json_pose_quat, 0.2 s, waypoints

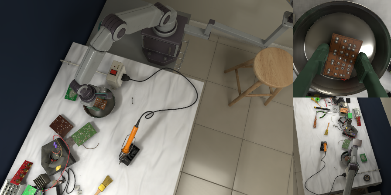R 463 -172 782, -1 10 -99, 100 0 -1, 44. Camera 612 112 1692, -26 -9 -96, -32 95 0
{"arm": {"position": [0.463, -0.172, 0.782], "rotation": [0.038, -0.706, -0.707, -0.034], "gripper": 0.044}}

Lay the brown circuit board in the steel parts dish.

{"arm": {"position": [0.463, -0.172, 0.783], "rotation": [0.037, -0.705, -0.707, -0.035], "gripper": 0.038}}
